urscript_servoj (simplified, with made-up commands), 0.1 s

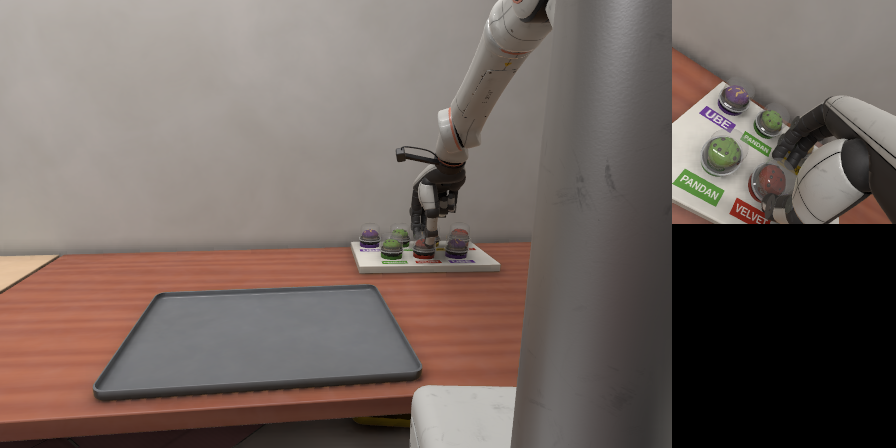R joints -3 45 75 -3 24 -10, 851 61 874, 3 0 -100, 100 7 3, 45, tips 21 33 177, 34 99 178, 9 98 178, -14 60 82, -31 58 74. Torso joints 491. Base. Camera -215 249 1143, 97 2 -22, 3 -100 0
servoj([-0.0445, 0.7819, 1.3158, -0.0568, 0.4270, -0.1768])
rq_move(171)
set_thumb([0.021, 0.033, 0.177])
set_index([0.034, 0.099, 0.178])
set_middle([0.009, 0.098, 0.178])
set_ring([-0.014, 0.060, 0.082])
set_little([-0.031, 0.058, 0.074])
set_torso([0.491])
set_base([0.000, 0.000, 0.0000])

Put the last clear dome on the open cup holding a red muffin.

servoj([-0.0445, 0.7821, 1.3178, -0.0556, 0.4246, -0.1767])
rq_move(169)
set_thumb([0.021, 0.031, 0.177])
set_index([0.034, 0.100, 0.178])
set_middle([0.009, 0.100, 0.178])
set_ring([-0.015, 0.060, 0.081])
set_little([-0.030, 0.058, 0.074])
set_base([0.000, 0.000, 0.0001])
